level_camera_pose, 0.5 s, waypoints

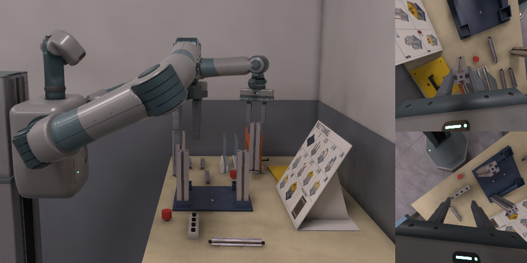R -30 303 1414, 0 100 0, 69 0 73, 64. L 229 373 1880, -2 100 -1, -97 -1 23, 40. Base. Camera 580, 0 20 98, 100 0 0
R492576604500600500569500573064 L557593720498600499403499523040 B500500500

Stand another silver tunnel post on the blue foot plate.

R492576603 L542590690493600493400493503030
